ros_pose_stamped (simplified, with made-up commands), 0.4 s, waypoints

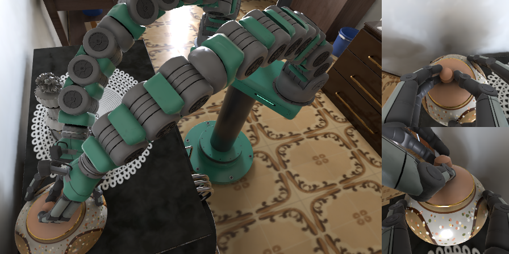R 926 -65 136, 70 48 -53, 57 -82 0, 126, tips 0 -82 142, 12 77 144, -12 85 140. L 956 -39 194, 69 -27 -67, -54 -81 -22, 18, tips 0 23 145, 12 -13 146, -12 -12 148. Camera 915 239 717, -52 -29 -81, -62 78 11
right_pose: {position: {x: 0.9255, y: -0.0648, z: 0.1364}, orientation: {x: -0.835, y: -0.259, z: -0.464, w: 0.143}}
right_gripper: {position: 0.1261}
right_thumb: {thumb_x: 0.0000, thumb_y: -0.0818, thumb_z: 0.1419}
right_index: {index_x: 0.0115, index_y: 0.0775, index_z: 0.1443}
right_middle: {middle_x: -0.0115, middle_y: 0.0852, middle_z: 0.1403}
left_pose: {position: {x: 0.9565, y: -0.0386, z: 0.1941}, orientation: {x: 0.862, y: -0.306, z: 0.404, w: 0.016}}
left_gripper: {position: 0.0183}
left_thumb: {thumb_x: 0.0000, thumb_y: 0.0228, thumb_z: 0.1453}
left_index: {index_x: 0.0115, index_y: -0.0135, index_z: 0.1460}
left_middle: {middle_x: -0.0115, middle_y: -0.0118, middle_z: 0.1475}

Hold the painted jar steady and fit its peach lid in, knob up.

right_pose: {position: {x: 0.9257, y: -0.0648, z: 0.1349}, orientation: {x: -0.835, y: -0.259, z: -0.463, w: 0.144}}
right_thumb: {thumb_x: 0.0000, thumb_y: -0.0860, thumb_z: 0.1394}
right_index: {index_x: 0.0115, index_y: 0.0801, index_z: 0.1429}
right_middle: {middle_x: -0.0115, middle_y: 0.0893, middle_z: 0.1377}
left_pose: {position: {x: 0.9562, y: -0.0388, z: 0.1921}, orientation: {x: 0.863, y: -0.306, z: 0.403, w: 0.017}}
left_gripper: {position: 0.0251}
left_thumb: {thumb_x: 0.0000, thumb_y: 0.0267, thumb_z: 0.1456}
left_index: {index_x: 0.0115, index_y: -0.0176, index_z: 0.1463}
left_middle: {middle_x: -0.0115, middle_y: -0.0158, middle_z: 0.1478}
